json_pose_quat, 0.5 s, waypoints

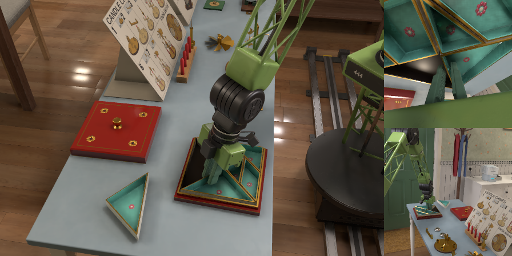R 883 50 815, 28 0 -96, 1 100 0, 14. Base. Camera 1245 539 1574, -39 -61 -69, -84 55 -1
{"arm": {"position": [0.883, 0.050, 0.815], "rotation": [0.140, 0.007, 0.990, 0.000], "gripper": 0.014}, "base": [0.000, 0.000, 0.000]}

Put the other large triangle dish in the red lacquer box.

{"arm": {"position": [0.891, 0.049, 0.865], "rotation": [0.142, -0.007, 0.990, -0.004]}}
